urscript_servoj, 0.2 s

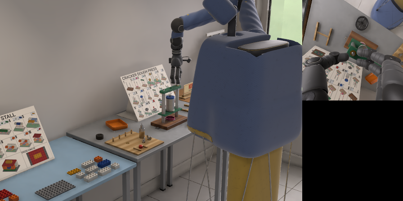R joints 122 44 -122 120 -73 16 39, 659 -259 986, -2 -2 -100, -55 84 -1, 19, tips 0 -21 159, 15 20 160, -15 20 160. Torso joints 652. Base. Camera -1339 1729 1815, 71 -63 -32, -66 -75 0
servoj([2.1287, 0.7597, -2.1309, 2.0873, -1.2735, 0.2769, 0.6733])
rq_move(224)
set_thumb([0.000, -0.021, 0.159])
set_index([0.015, 0.020, 0.160])
set_middle([-0.015, 0.020, 0.160])
set_torso([0.652])
set_base([0.000, 0.000, 0.0000])

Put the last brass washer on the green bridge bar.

servoj([2.1387, 0.7247, -2.1068, 2.0850, -1.2803, 0.3067, 0.7076])
rq_move(222)
set_thumb([0.000, -0.022, 0.159])
set_index([0.015, 0.021, 0.160])
set_middle([-0.015, 0.021, 0.160])
set_base([0.000, 0.000, -0.0002])
